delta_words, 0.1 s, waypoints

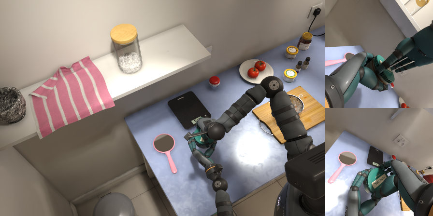R 98 1118 653, 0 100 0, -18 0 98, 84, tips 8 0 125, 24 97 126, 6 100 125, -12 97 122, -28 94 107. L 108 1149 660, 29 0 96, 96 -1 -29, 79, tips 14 -1 125, 21 -97 126, 3 -94 126, -12 -94 122, -27 -95 107. Camera 1351, -6 81 59, 100 7 0

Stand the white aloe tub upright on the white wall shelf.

R right 1 down 1 tipaway 0 close 13t501506501i499497501m500499500r500499500l500501499 L left 1 ccw 1 tipleft 1 close 14t504460496i499526501m501508500r500500500l500500500
